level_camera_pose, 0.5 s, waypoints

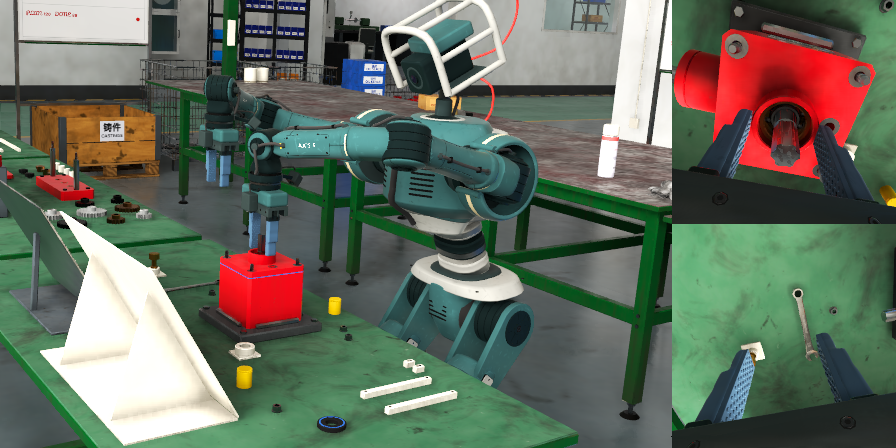R -253 407 2121, 0 100 -1, 56 0 -83, 56. L -124 485 1833, -1 100 1, 56 1 -83, 55. Base. Camera 654, 1 23 97, 100 -6 0
R437602780500600499556500417056 L469621708499600501556501417055 B500500500

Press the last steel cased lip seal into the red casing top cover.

L470607705499600500558500418062
